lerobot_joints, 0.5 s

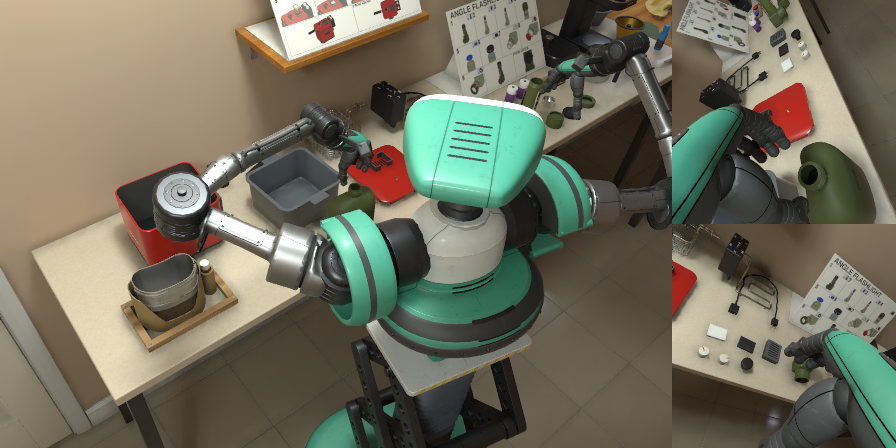R joints -64 68 108 115 96 -90 5, 323 -491 1183, 0 0 -100, 100 0 0, 96, tips 15 -12 123, 21 106 124, 4 106 125, -13 107 122, -28 104 102. L joints 117 54 -96 128 101 -54 10, 370 32 1088, 0 0 -100, -42 91 0, 52, tips 15 -14 124, 21 -81 125, 4 -81 125, -13 -81 122, -27 -83 109. Torso joints 278. Base. Camera -542 520 1985, 62 -31 -72, -41 -91 3
{"right_j1.pos": -64.1, "right_j2.pos": 68.5, "right_j3.pos": 107.6, "right_j4.pos": 115.2, "right_j5.pos": 96.4, "right_j6.pos": -89.7, "right_j7.pos": 4.5, "right_grip.pos": 100, "right_thumb_x.pos": 14.9, "right_thumb_y.pos": -12.0, "right_thumb_z.pos": 123.1, "right_index_x.pos": 21.1, "right_index_y.pos": 105.6, "right_index_z.pos": 124.2, "right_middle_x.pos": 3.9, "right_middle_y.pos": 106.3, "right_middle_z.pos": 125.3, "right_ring_x.pos": -12.6, "right_ring_y.pos": 106.7, "right_ring_z.pos": 121.6, "right_little_x.pos": -28.2, "right_little_y.pos": 104.4, "right_little_z.pos": 102.2, "left_j1.pos": 116.7, "left_j2.pos": 53.9, "left_j3.pos": -96.3, "left_j4.pos": 127.9, "left_j5.pos": 100.6, "left_j6.pos": -54.5, "left_j7.pos": 10.2, "left_grip.pos": 54, "left_thumb_x.pos": 14.9, "left_thumb_y.pos": -13.8, "left_thumb_z.pos": 124.4, "left_index_x.pos": 21.0, "left_index_y.pos": -80.7, "left_index_z.pos": 125.3, "left_middle_x.pos": 3.8, "left_middle_y.pos": -80.6, "left_middle_z.pos": 125.5, "left_ring_x.pos": -12.6, "left_ring_y.pos": -80.8, "left_ring_z.pos": 121.9, "left_little_x.pos": -27.1, "left_little_y.pos": -83.5, "left_little_z.pos": 109.2, "t1.pos": 278.5, "forward.pos": 0.0, "left.pos": 0.0, "turn_left.pos": 0.0}

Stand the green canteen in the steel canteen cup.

{"right_j1.pos": -64.1, "right_j2.pos": 68.5, "right_j3.pos": 107.6, "right_j4.pos": 115.1, "right_j5.pos": 96.4, "right_j6.pos": -89.7, "right_j7.pos": 4.5, "right_grip.pos": 100, "right_thumb_x.pos": 14.9, "right_thumb_y.pos": -12.0, "right_thumb_z.pos": 123.1, "right_index_x.pos": 21.1, "right_index_y.pos": 105.6, "right_index_z.pos": 124.3, "right_middle_x.pos": 3.9, "right_middle_y.pos": 106.3, "right_middle_z.pos": 125.3, "right_ring_x.pos": -12.6, "right_ring_y.pos": 106.7, "right_ring_z.pos": 121.6, "right_little_x.pos": -28.2, "right_little_y.pos": 104.3, "right_little_z.pos": 102.2, "left_j1.pos": 114.4, "left_j2.pos": 54.2, "left_j3.pos": -98.0, "left_j4.pos": 130.0, "left_j5.pos": 96.3, "left_j6.pos": -51.9, "left_j7.pos": 12.2, "left_grip.pos": 54, "left_thumb_x.pos": 15.1, "left_thumb_y.pos": -13.5, "left_thumb_z.pos": 124.5, "left_index_x.pos": 21.1, "left_index_y.pos": -80.8, "left_index_z.pos": 125.3, "left_middle_x.pos": 3.8, "left_middle_y.pos": -80.5, "left_middle_z.pos": 125.4, "left_ring_x.pos": -12.6, "left_ring_y.pos": -80.6, "left_ring_z.pos": 121.8, "left_little_x.pos": -27.1, "left_little_y.pos": -83.3, "left_little_z.pos": 109.2, "t1.pos": 278.5, "forward.pos": 0.1, "left.pos": -0.2, "turn_left.pos": 0.0}
